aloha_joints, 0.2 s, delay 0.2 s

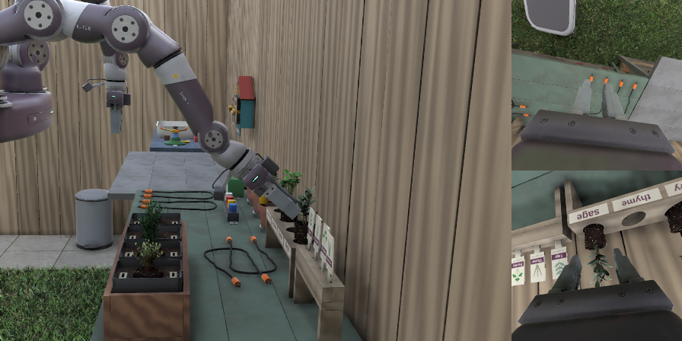R joints 5 64 21 63 -1 -17 1, 707 -248 191, 76 -7 -65, 10 100 1, 60. L joints 51 16 36 103 0 25 -51, 273 452 263, 0 0 -100, 0 100 0, 24. Torso joints 871. Base. Camera 454 -1405 495, 15 97 -19, 99 -14 4
[0.893, 0.283, 0.620, 1.805, -0.004, 0.430, -0.891, 0.25, 0.093, 1.112, 0.359, 1.103, -0.013, -0.297, 0.021, 0.63, 0.871, 0.000, 0.000, 0.000]

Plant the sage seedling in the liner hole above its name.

[0.892, 0.284, 0.620, 1.804, -0.004, 0.430, -0.890, 0.25, 0.093, 1.191, 0.323, 1.023, -0.015, -0.260, 0.023, 0.63, 0.871, 0.000, 0.000, 0.000]
